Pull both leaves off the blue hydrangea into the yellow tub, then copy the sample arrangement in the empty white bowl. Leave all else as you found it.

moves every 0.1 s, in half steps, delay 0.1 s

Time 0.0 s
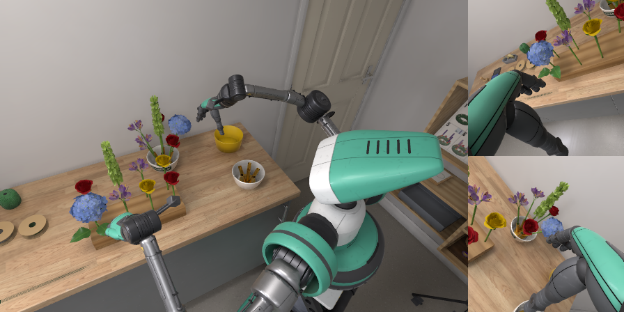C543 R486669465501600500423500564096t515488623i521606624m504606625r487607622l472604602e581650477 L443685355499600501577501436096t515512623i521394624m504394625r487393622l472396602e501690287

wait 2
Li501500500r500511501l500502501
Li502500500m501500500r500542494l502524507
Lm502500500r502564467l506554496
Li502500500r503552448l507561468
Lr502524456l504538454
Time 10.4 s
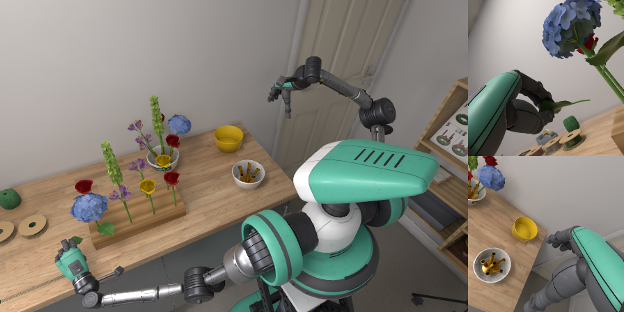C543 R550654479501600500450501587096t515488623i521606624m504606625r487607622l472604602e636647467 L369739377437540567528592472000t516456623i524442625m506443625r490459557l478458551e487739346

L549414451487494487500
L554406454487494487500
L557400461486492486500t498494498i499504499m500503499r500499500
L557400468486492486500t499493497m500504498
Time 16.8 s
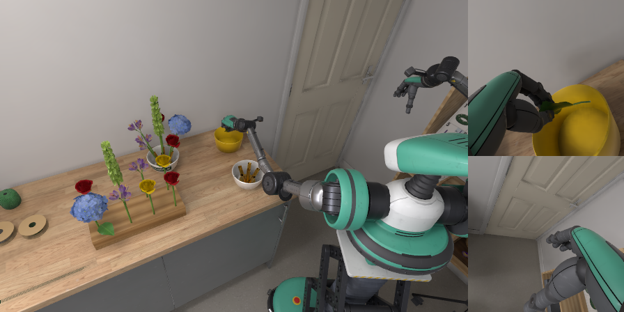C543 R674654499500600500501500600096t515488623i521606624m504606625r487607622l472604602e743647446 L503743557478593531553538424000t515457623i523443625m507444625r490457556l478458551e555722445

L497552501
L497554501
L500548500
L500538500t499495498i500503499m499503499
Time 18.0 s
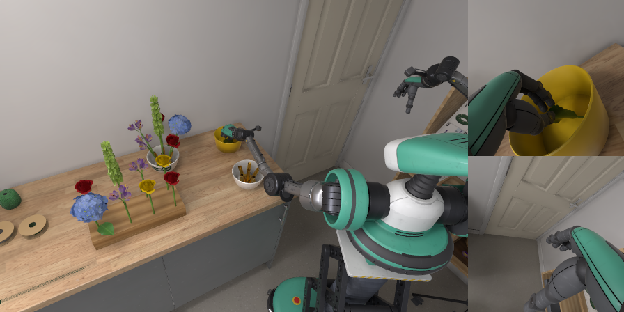C543 R674654499500600499501500600096t515488623i521606624m504606625r487607622l472604602e743647446 L503757557478593531553538424007t515461624i523439625m507440625r490457556l478458551e557723445

Lr500501507l501501503
L499496497t500504500i500499500m500499500l500501503
L498478499t500508500i500493500m500493500r500500504l500501504
L499460497500498500500r500500502
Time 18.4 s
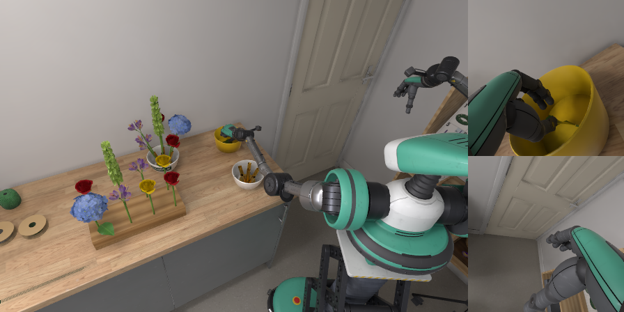C543 R674654499500600499501501600096t515488623i521606624m504606625r487607622l472604602e743647446 L503757557478593531553538424019t515470624i524436625m507436625r490459563l478460555e557723445

L498452489501496503500r500500502l501500503
L497460476504494505500
L491468456504490508500
L485474432505488511500l500500501
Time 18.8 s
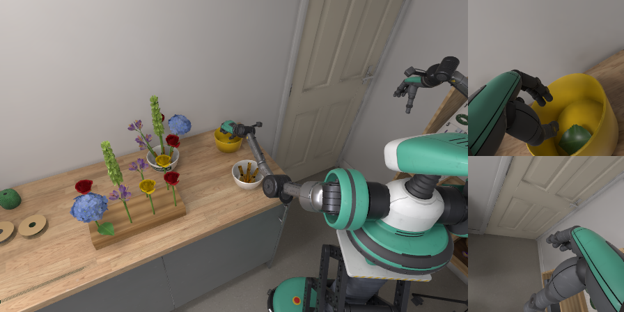C543 R674654499500600499501501600096t515488623i521606624m504606625r487607622l472604602e743647446 L502749555476592531554540426033t515477624i524429625m507429625r490459566l479461559e555725442

L479476412507486512500
L478480396507486512500
L475484390506486513500
L474488387506486513500
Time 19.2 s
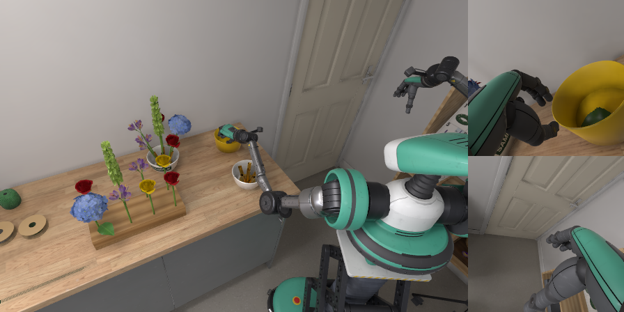C543 R674654499500600499501501600096t515488623i521606624m504606625r487607622l472604602e743647446 L499744539466588533557547433033t515477624i524429625m507429625r490459566l479461560e553735427

L473490386507486512500
L472492387507486512500
L469494388506486513500
L469496388506486513500
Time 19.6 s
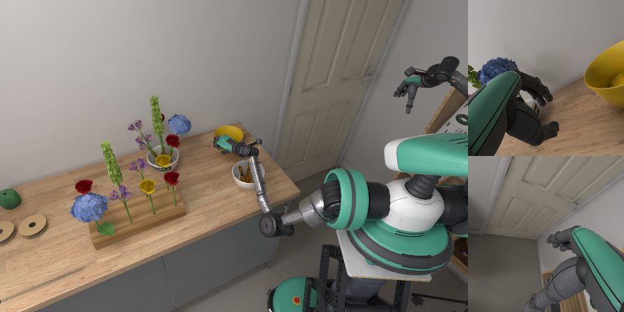C543 R674654499500600499501501600096t515488623i521606624m504606625r487607622l472604602e743647446 L494742516455583534558555441033t515477624i524429625m507429625r490459566l479461560e553742406

L467496387506486513500
L466498389506484513500
L463498389506486513500
L462498391506486513500
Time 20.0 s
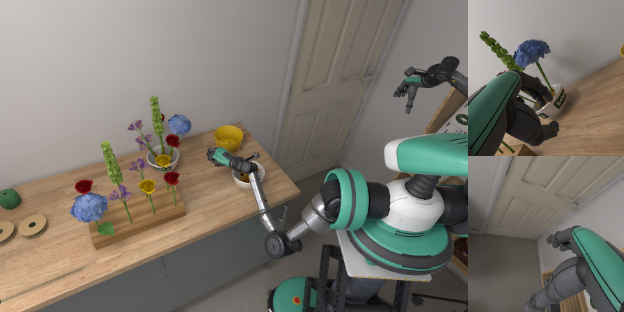C543 R674654499500600499501501600096t515488623i521606624m504606625r487607622l472604602e743647446 L488740493445577533558563449033t515477624i524429625m507429625r490459566l479461560e559746389

L459498391506486513500e538500429
L459498391506486513500e538498436
L458498393506486513500e540498443
L456500396507486512500
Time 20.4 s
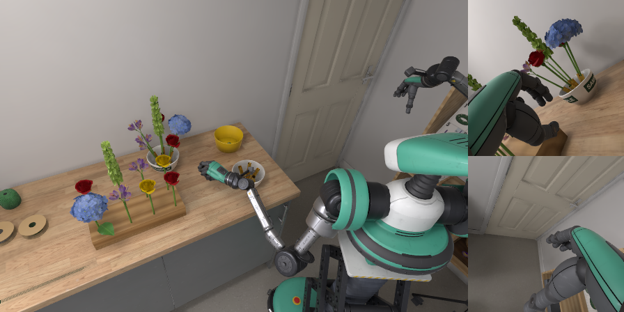C543 R674654499500600499501501600096t515488623i521606624m504606625r487607622l472604602e743647446 L480740470435570531557571458033t515477624i524429625m507429625r490459566l479461560e567746374

L453498397507486512500
L451500397507488512500
L448498401507488512500
L446498401507486512500
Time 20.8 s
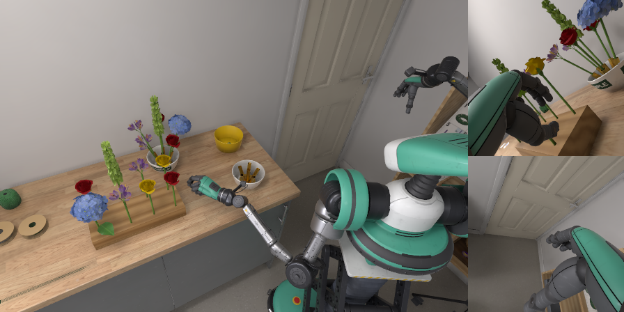C543 R674654499500600499501501600096t515488623i521606624m504606625r487607622l472604602e743647446 L470739449427563528554577467033t515477624i524429625m507429625r490459566l479461560e575746366

L443498402507486512500
L441500405507488512500
L438498408507488512500
L435498411507488512500
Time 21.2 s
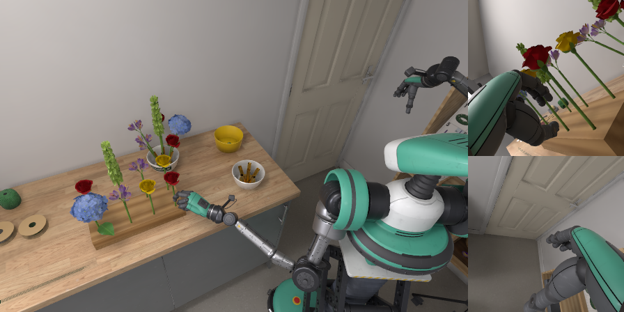C543 R674654499500600499501500600096t515488623i521606624m504606625r487607622l472604602e743647446 L458739428420555524550583475034t515477624i524429625m507429625r490459566l479461560e579746364

L431496413507488512500
L430496415508488510500
L425496418508488510500
L422496422508488510500
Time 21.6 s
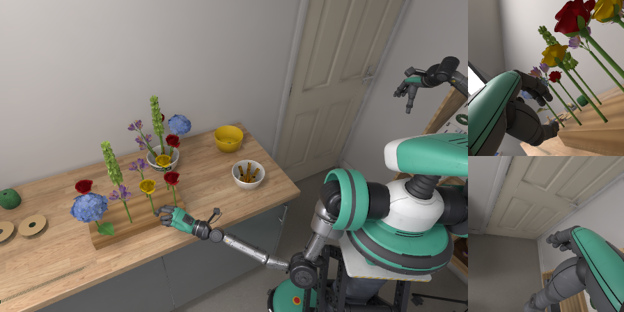C543 R674654499500600500501500600096t515488623i521606624m504606625r487607622l472604602e743647446 L444738410414548520545588483034t515477624i524429625m507429625r490459566l479461560e575747368

L418496428506488509500
L418496436504490508500
L422498451506490506500
L431498463504492505500
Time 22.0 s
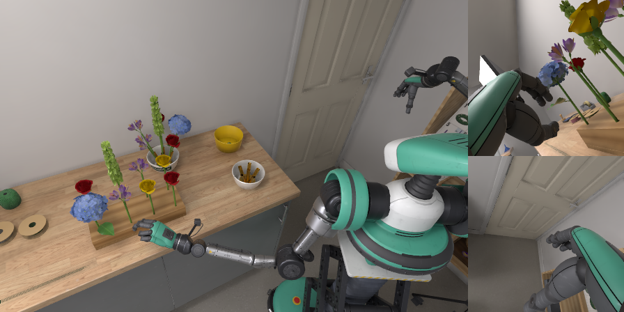C543 R674654499500600500501500600096t515488623i521606624m504606625r487607622l472604602e743647446 L426737394410541516540591491034t515477624i524429625m507429625r490459566l479461560e563745374

L443498481502494504500
L458498491502496504500
L477498499
hold
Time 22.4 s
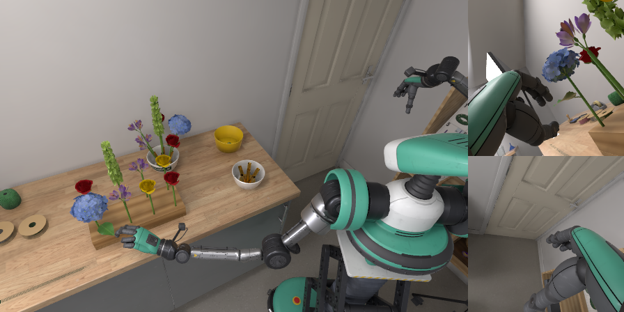C543 R674654499500600500501500600096t515488623i521606624m504606625r487607622l472604602e743647446 L414736388408538513537593495034t515477624i524429625m507429625r490459566l479461560e551739381

hold
hold
L485498512500496500500
L466496523500494500500
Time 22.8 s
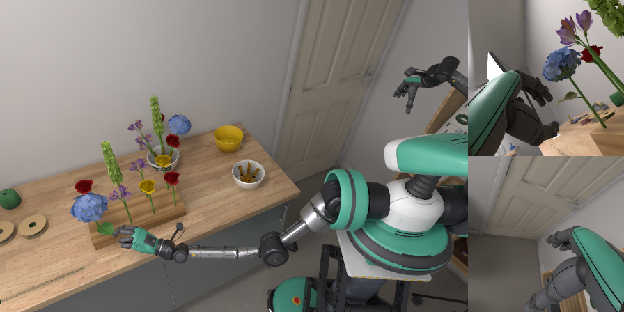C543 R674654499500600500501500600096t515488623i521606624m504606625r487607622l472604602e743647446 L413736388408537512537593495034t515477624i524429625m507429625r490459566l479461560e549739382

L454496529500494500500
L453496527500496500500t500499501i500503500m500503500
L458496520t500497501i500505500m500505500
L466498511t500496500i500505500
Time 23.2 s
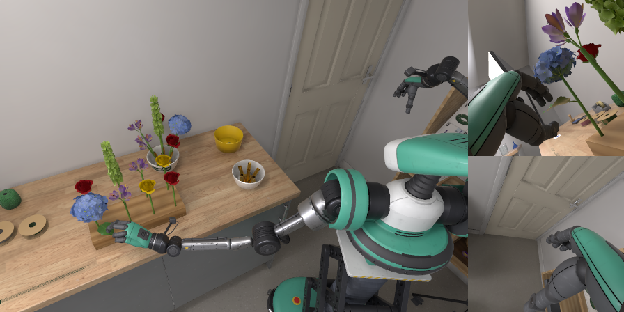C543 R674654499500600500501500600096t515488623i521606624m504606625r487607622l472604602e743647446 L405735393407537509537593497033t515477624i524429625m507429625r490459566l479461560e541733390

L482500505t500497500i500502500m500501500
Lt500494499i500502500m499502500r500500499l500500499
L500500500t500498500r500501500l501500500
Lt500498499i500502499
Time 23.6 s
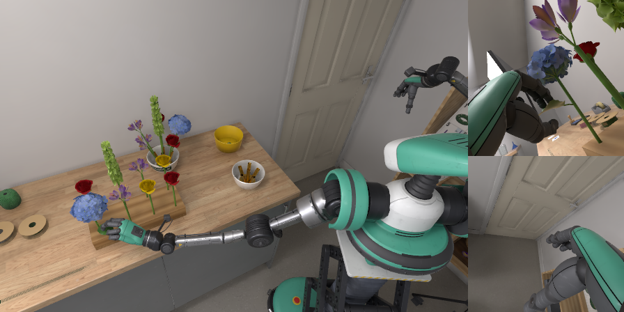C543 R674654499500600500501500600096t515488623i521606624m504606625r487607622l472604602e743647446 L400734394407537508536593497025t515473624i524434625m507433625r490459566l478461560e536727392

Lt500494499i500505499m500504499r500500498l500500499
Lt501489497i499507498m500505498r500500497l500500497
Lt501488497m500506498r500500497l501500497
Lt501493498i499506499r500500497l501499497
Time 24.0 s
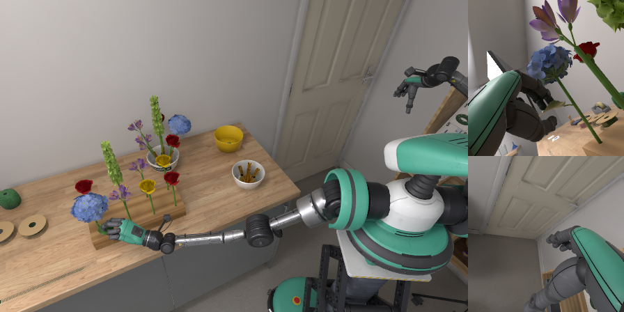C543 R674654499500600499501501600096t515488623i521606624m504606625r487607622l472604602e743647446 L400734394407536508536593497015t515466623i524437625m506437625r490460564l479461558e535727392

L500502500501500498500t500502501i500502500m500501500r500500497
Li500502500m500501500l500499498
Lt499503501m500501500r500499498
Li500503500m500502500
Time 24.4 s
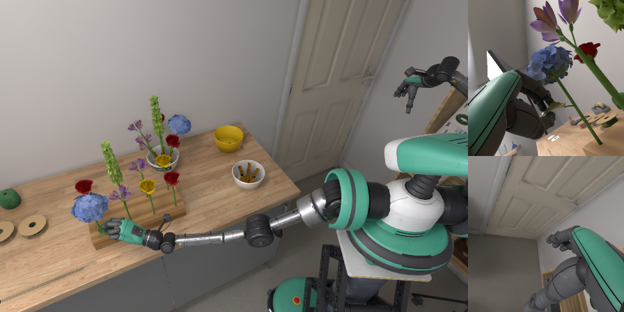C543 R675654499500600499501500600096t515488623i521606624m504606625r487607622l472604602e743647446 L400734394407537509537593497009t516462622i523438625m506439624r490460561l479460555e535727392

Lt500499500r500499500
hold
Lt500499500i499504499m500503499
Lt500499500
hold
hold
hold
hold
Li500503499
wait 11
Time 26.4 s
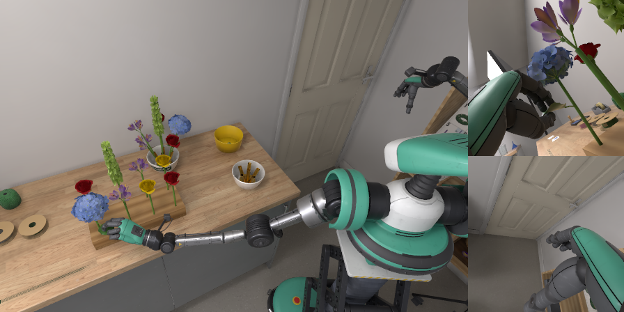C543 R675654499500600500501500600096t515488623i521606624m504606625r487607622l472604602e743647446 L400734394407537509536593497007t516462623i524440625m506440624r490459560l479460554e536727392

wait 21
L501506498
L507506493
L514504486t500499500i499503499
L522504481500498500500
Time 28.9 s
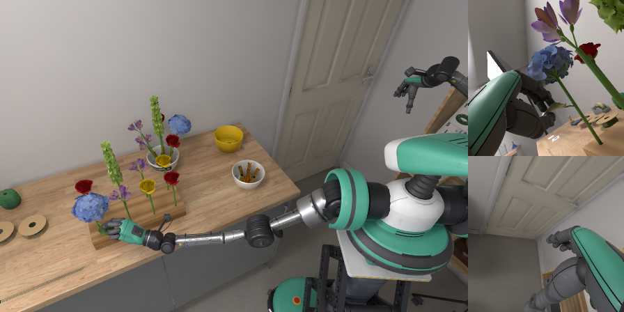C543 R674654499500600499501501600096t515488623i521606624m504606625r487607622l472604602e743647446 L401734394407537509537593497007t516462623i524440625m506440624r490459560l479460554e536728392

L522502481t500499500i499504499m500502500e525526495
L522502481t500498500i500505499m500502500r500499499e523522494
L520500484t500497499i500505499
L514500490t500495498i500505499m500503499r499499498l500500499
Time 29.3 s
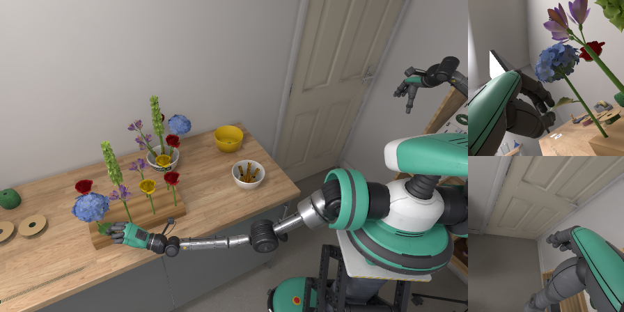C543 R674654499500600500501500600096t515488623i521606624m504606625r487607622l472604602e743647446 L405734390407537508537593497005t516461623i523441625m506442624r490459560l479460554e541733390

Lt500494498i499505499m500503499
Lt500493498i499506498m500503499r500499498l500499498
Lt500492497r500499498
Lt500494498
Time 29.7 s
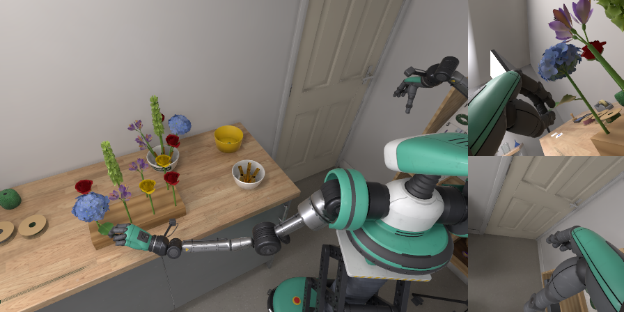C543 R674654499500600499501501600096t515488623i521606624m504606625r487607622l472604602e743647446 L406735389407537508537593497001t516460623i524442625m506446623r490458558l478459553e543734389

Lt500498499i500502500r500501500l500500501
Lt500501500i500499500m500498500r500501501l500501501
Lt500502500i500498500m500497500
Lt500502500i500498500m500496501
Lt500502500i500497500m500497501
Lt499506500i500494500m500493501r500500501l500500501
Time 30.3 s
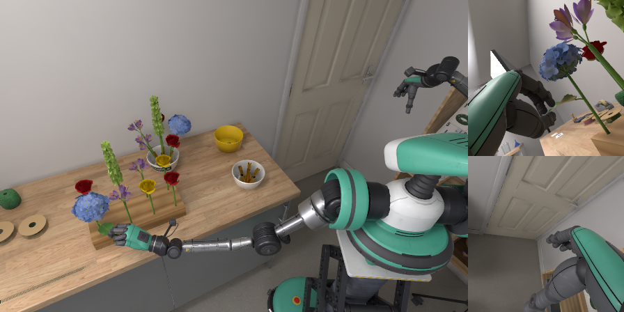C543 R674654499500600500501500600096t515488623i521606624m504606625r487607622l472604602e743647446 L407735389407537508537593498005t517462623i524440625m506444623r490458558l478460553e543735389

Lt499509501i500493500m500491501r500500502l501501502
Lt499509501m500491501l501502503
Lt499507501i500497500r500500502l501502503
Lr500500502
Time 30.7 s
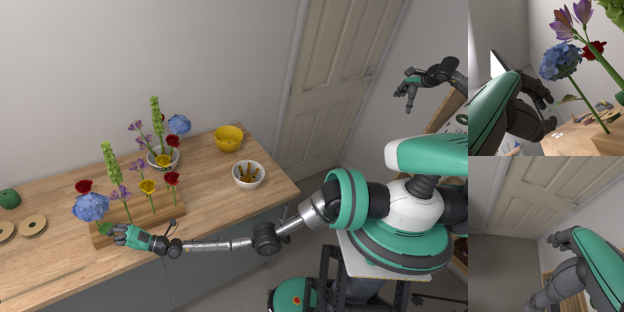C543 R674654499500600500501500600096t515488623i521606624m504606625r487607622l472604602e743647446 L407734389407537508537593497021t516470624i524433625m506435624r490458560l479461555e543735389

Lm500499501l500500502
L499498502t500501500r500500502
L489498509r500500502
L479498517r500500502l500500501
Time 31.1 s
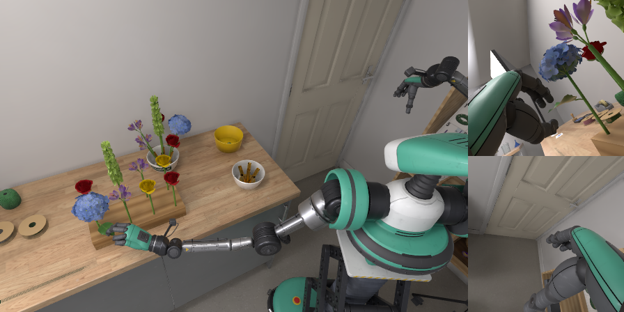C543 R674654499500600500501500600096t515488623i521606624m504606625r487607622l472604602e743647446 L406734390407537508537593497027t515474624i524432625m506432626r490459563l479462558e543734389

L471498522r500500502l500500501
L471498522t500499501i500503500m500503500r500501503l500499502
L476498518t500498500i499502500m500502499r500501502l501499501
L481500514t501489498i499506499m500506498r500501499l501499499
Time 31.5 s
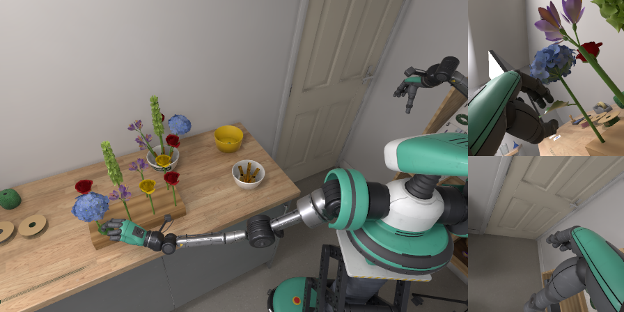C543 R674654499500600500501500600096t515488623i521606624m504606625r487607622l472604602e743647446 L401734393407537508536593498026t515474624i524433625m506433626r490459566l478461559e537729393

L490498508500502500500t500498500i500501500m500501500r500501500l501500500
Lt501492498i500504499m500504499r500500499l500500499
Lt499504501i500499500m500499501r500500501l500500501
Lt499501501i500501501m500501501
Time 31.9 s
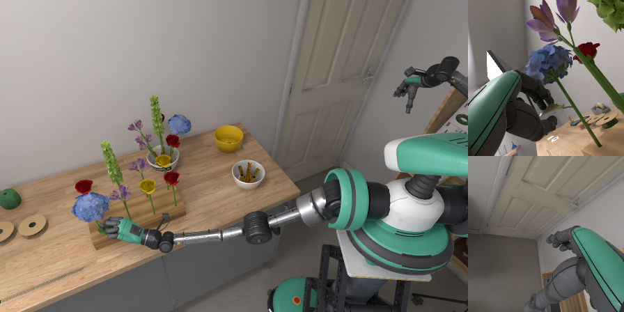C543 R674654499500600500501500600096t515488623i521606624m504606625r487607622l472604602e743647446 L399734395407536509536593497015t516467623i523437625m506437624r490460565l479461559e534725393

Lt499500501i500502501m500503501
Lt500497500i500504500m500505500
Lt500495500i500506500m500501500
Lt500496500i500506500
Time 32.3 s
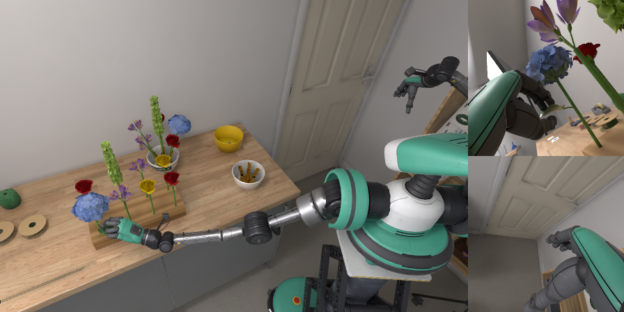C543 R674654499500600500501500600096t515488623i521606624m504606625r487607622l472604602e743647446 L399733395407536509536593497013t515467624i523439625m506438626r490460566l479461560e534725393

Lt500496500i500505500
Lt500496500i500501499
Lt500496500
Lt500496500
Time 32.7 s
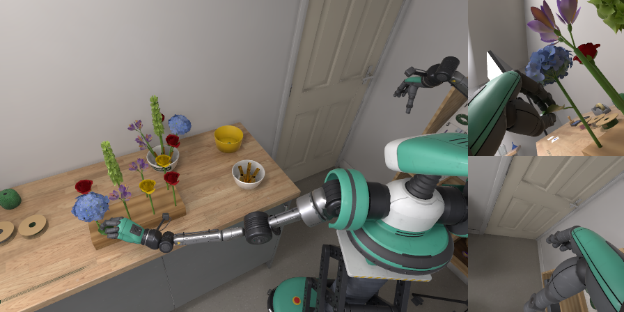C543 R674654499500600500501500600096t515488623i521606624m504606625r487607622l472604602e743647446 L399733395407536509536593497007t515462624i524442626m506438626r490460566l479461560e534725393

Lt500496500
Lt501493497i499506498m500506497r500500499l500500499
Lt502484493i498511496m500511495r500500497l500500497
L501500498t503477489i497514495m499514494
L510502492r500500497
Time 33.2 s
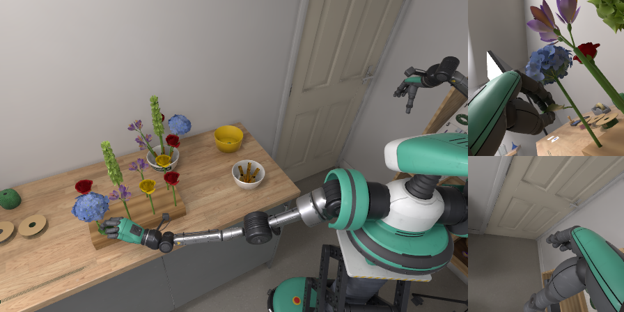C543 R674654499500600500501500600096t515488623i521606624m504606625r487607622l472604602e743647446 L399733395407536508536593497004t515459624i524442625m506438625r490460564l479461558e534725393

L520504484r500500497l501499498
L526504479t503480491i498514495l501499498
L526502479m500509496r500500497l501499498
L525502481500498500500r500500497l500500498
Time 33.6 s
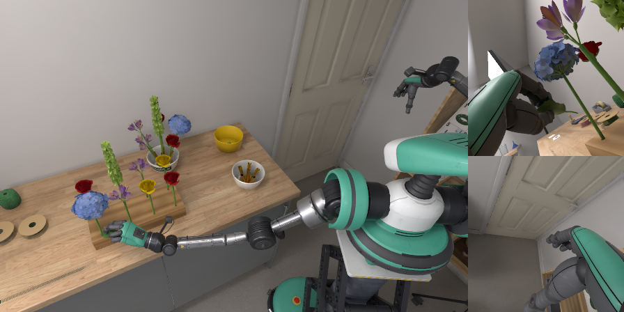C543 R674654499500600499501501600096t515488623i521606624m504606625r487607622l472604602e743647446 L403735392407537509537593497001t515458623i524442626m505441624r490460561l479460555e538730391

L521502483
L514502490r500499497l500500498
L505500496
hold
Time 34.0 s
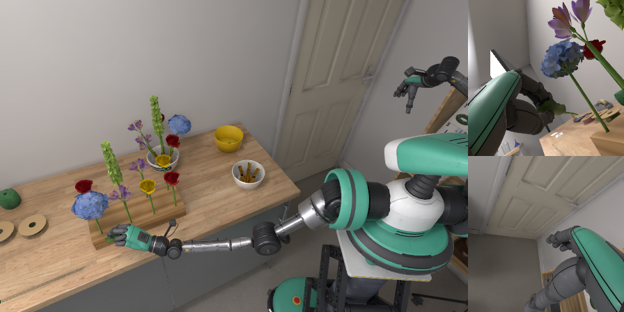C543 R674654499500600499501500600096t515488623i521606624m504606625r487607622l472604602e743647446 L406735389407537508537593497001t515458623i525442626m505441625r491459558l479460553e543734389

Lr499499499l500499499
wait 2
L522502496498502499500i496514494r500498499l500499499
L545504494498504496500
L569508501496508495500
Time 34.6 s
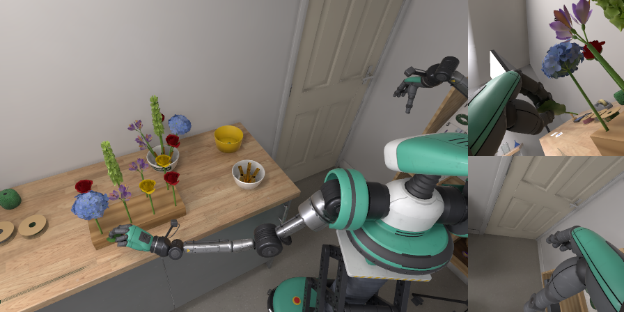C543 R674654499501600499501501600096t515488623i521606624m504606625r487607622l472604602e743647446 L409736389408538509538593496001t515458623i524442626m505441625r490457556l478458551e544736388

L582504511494510494500
L594502524494512491500
L598500537495512489500
L596500547493514488500
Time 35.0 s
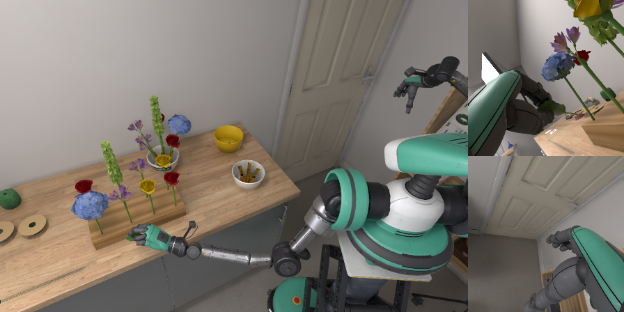C543 R674654499500600499501501600096t515488623i521606624m504606625r487607622l472604602e743647446 L427738393411544514543590490001t515458623i523442626m505441625r490457556l478458551e561744375

L593498555492514490500
L590496560492514490500
L585496567493516488500
L581496573493516488500e529472442
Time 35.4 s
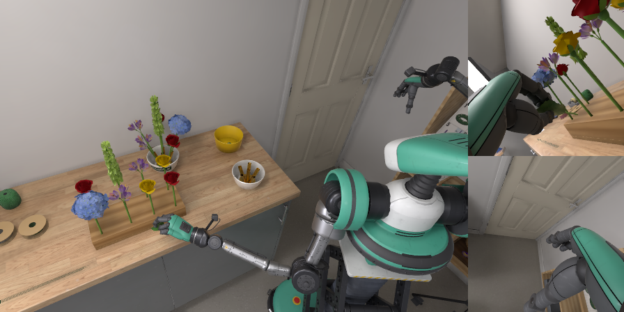C543 R674654499500600499501501600096t515488623i521606624m504606625r487607622l472604602e743647446 L447738405416551520548586482001t515458623i523442626m505441625r490457556l478458551e576744362

L579496577493516488500
L574496580493514488500
L567494583492514487500
L564494588492514487500
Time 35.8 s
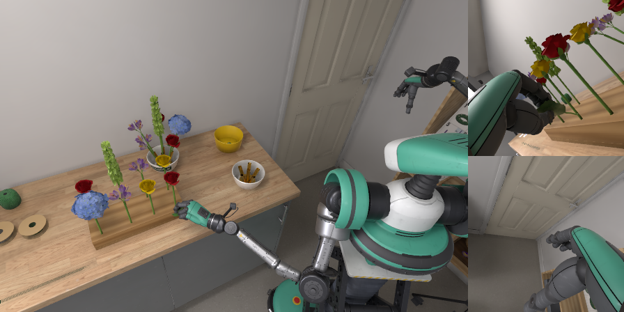C543 R674654499500600500501500600096t515488623i521606624m504606625r487607622l472604602e743647446 L463738421424559525553580473001t515458623i523442626m505441625r490457556l478458551e581739352

L562492592494516487500
L558492594494516487500e458482494
L554492596492514487500e447484503
L552492599492514487500e440490518
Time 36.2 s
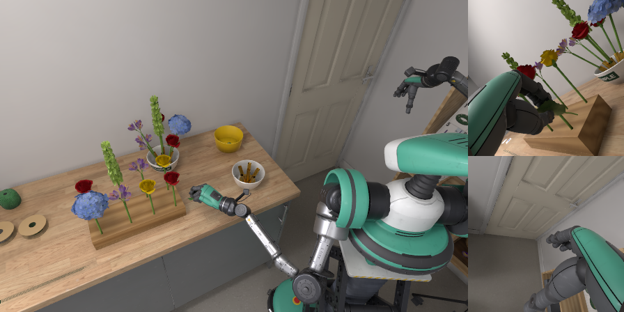C543 R674654499500600500501500600096t515488623i521606624m504606625r487607622l472604602e743647446 L476737440432567529557573463001t515458623i523442626m505441625r490457556l478458551e576735350

L548492601494514487500e436496532
L542492603494514487500e432500544
L540490606493514488500e430500554
L537490606493514488500e431498564
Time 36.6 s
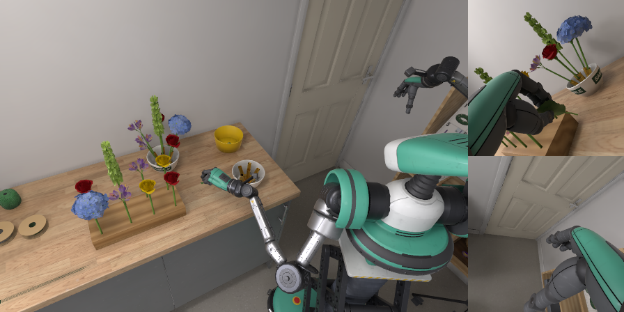C543 R674654499500600500501500600096t515488623i521606624m504606625r487607622l472604602e743647446 L486736461441574532559566454001t515458623i523442626m505441625r490457556l478458551e563735356

L534490607494512487500e432494573
L532490608496512488500e437492580
R500500500 L531490609495512489500e441488585
L529492608495512489500t502481491i498515493m501508496e445482590
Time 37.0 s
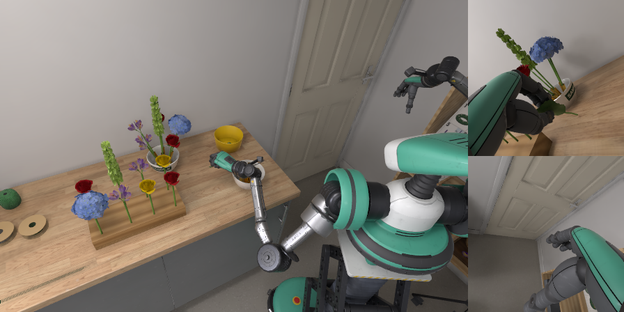C543 R674654499500600500501500600096t515488623i521606624m504606625r487607622l472604602e743647446 L493734484450580533560559446001t515458623i523442626m505441625r490457556l478458551e548734371

L525490610495512489500e448476593
L525492610495514489500e456470595
L524492612495514489500
L524492612495512489500
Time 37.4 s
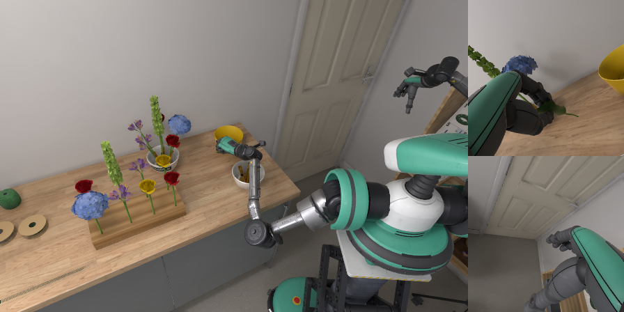C543 R674654499500600500501500600096t515488623i521606624m504606625r487607622l472604602e743647446 L498733506459585533559552438001t514458623i523443625m507441625r490457556l478458551e537729390

L521494613496512488500
L521496613498512489500
L521496613497512491500
L521500613497512491500
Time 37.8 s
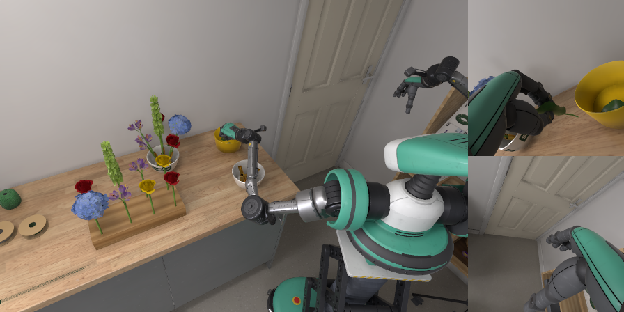C543 R674654499501600500501500600096t515488623i521606624m504606625r487607622l472604602e743647446 L502732529467589532558545432001t514458623i523443625m507441625r490457556l478458551e534723411

L521502610497512491500t504481491m499509496
L518506599498512492500
L517508583497510493500
L514516562499508494500
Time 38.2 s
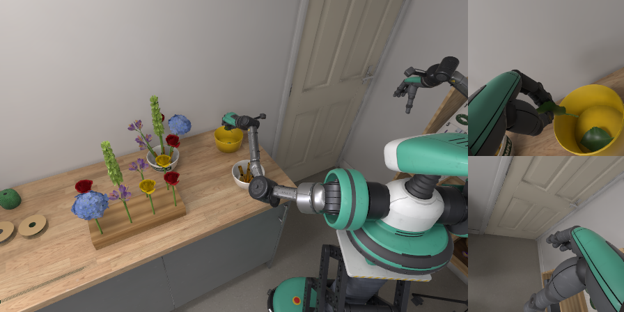C543 R674654500501600500501500600096t515488623i521606624m504606625r487607622l472604602e743647446 L504732550475592530555539427001t514458623i523443625m507441625r490457556l478458551e541718433

L510518543501508496500
L507514522t505481492
hold
hold
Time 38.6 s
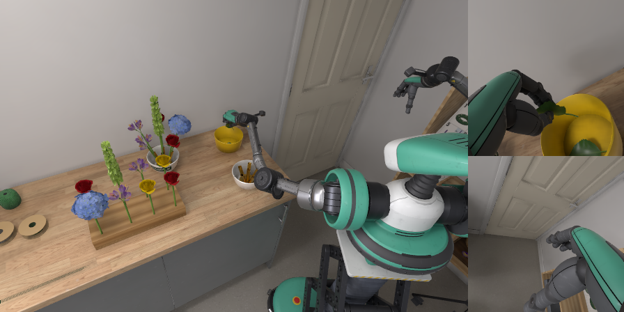C543 R674654499500600500501500600096t515488623i521606624m504606625r487607622l472604602e743647446 L505735557478593531554538424001t514458623i523443625m507441625r490457556l478458551e546715442

L502500501500500500500
hold
hold
L500518500
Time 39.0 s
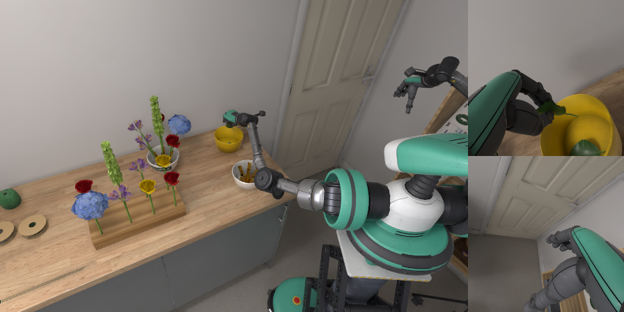C543 R674654499500600499501500600096t515488623i521606624m504606625r487607622l472604602e743647446 L505735557478593531554538424001t514458623i523443625m507441625r490457556l478458551e546715442

L498536499
L498550499
L500552500
L500554500
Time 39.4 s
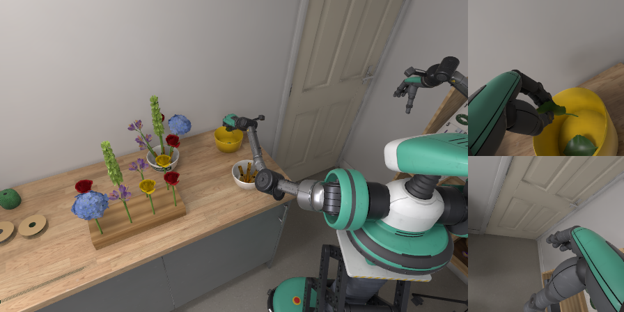C543 R674654499500600500501500600096t515488623i521606624m504606625r487607622l472604602e743647446 L505743557478593531553538424001t514458623i523443625m507441625r490457556l478458551e547717441

L500554500
L500544500
L500534500t504485494i498510496m499507497
L498520499t501495498i499504499m500502499
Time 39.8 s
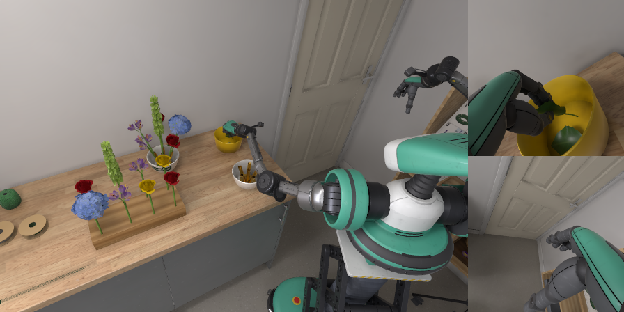C543 R674654499500600499501501600096t515488623i521606624m504606625r487607622l472604602e743647446 L505753557478593531553538424001t514458623i523443625m507441625r490457556l478458551e549720441

Lt500501500i500499500m500499500
Lt500501500i500499500
Lt500502500i500498500m500498500
Lt500502500i500498500m500497500
